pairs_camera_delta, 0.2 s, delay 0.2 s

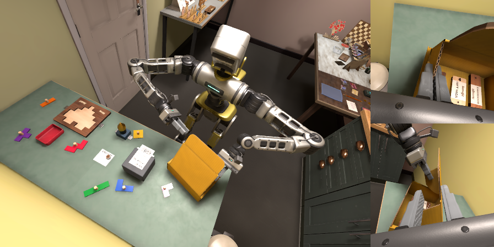R -4 34 769, 66 72 -20, -39 11 -91, 30. L 135 241 755, -61 79 11, -74 -61 27, 2. Base. Camera 875, 12 -58 -81

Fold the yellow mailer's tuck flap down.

R: position x=+21 y=+21 z=-22 rotation rx=-1.8 ry=+10.0 rz=-7.3 grip=+1 | L: position x=+0 y=+1 z=+0 rotation rx=+0.1 ry=+0.0 rz=+0.0 grip=-2 | base forward=+0 left=+0 turn_left=+0.0
